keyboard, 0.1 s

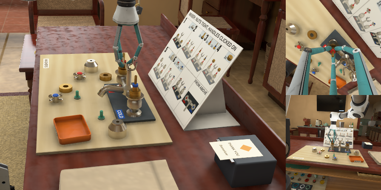R -36 508 1231, 0 100 0, 49 0 -87, 12, tips 0 -13 199, 9 6 199, -12 7 199. Base. Camera 626, 3 45 89, 100 -6 0

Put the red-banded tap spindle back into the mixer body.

> x12 thumb -1 0 0 middle 2 0 0
